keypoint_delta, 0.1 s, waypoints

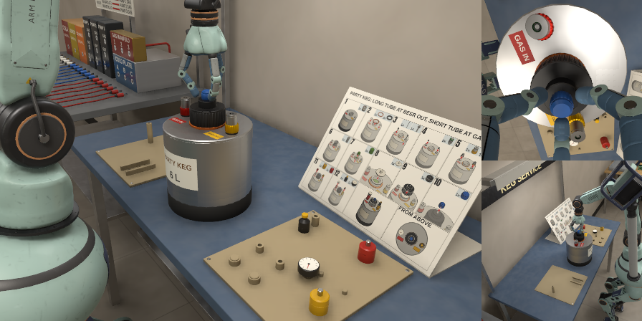R -77 275 941, 0 100 0, 100 0 -5, 35, tips 0 -25 146, 22 13 146, -22 13 146. Base. Camera 556, 0 43 90, 100 -1 0

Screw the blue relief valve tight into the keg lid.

R500500500509501475490501524t500500500i499500500m501499500 B500500500
